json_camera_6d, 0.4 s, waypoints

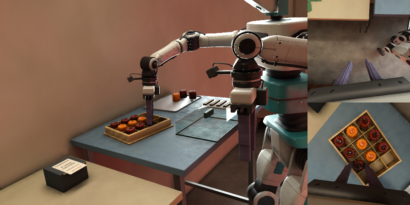R -17 79 1357, 2 96 28, 7 -28 96, 50. L 232 118 731, 10 96 27, 47 -29 84, 50. Base. Camera 508, -10 -96 -28
{"right": {"position": [-0.017, 0.079, 1.357], "rotation": [-0.997, -0.005, 0.074, 0.072, -0.283, 0.956], "gripper": 0.050}, "left": {"position": [0.232, 0.118, 0.731], "rotation": [-0.879, -0.044, 0.474, 0.465, -0.289, 0.837], "gripper": 0.050}, "base": [0.000, 0.000, 0.000]}

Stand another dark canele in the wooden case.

{"right": {"position": [-0.013, 0.055, 1.362], "rotation": [-0.996, -0.010, 0.090, 0.090, -0.285, 0.954], "gripper": 0.050}, "left": {"position": [0.232, 0.118, 0.731], "rotation": [-0.879, -0.044, 0.474, 0.465, -0.288, 0.837], "gripper": 0.050}, "base": [0.000, 0.000, 0.000]}
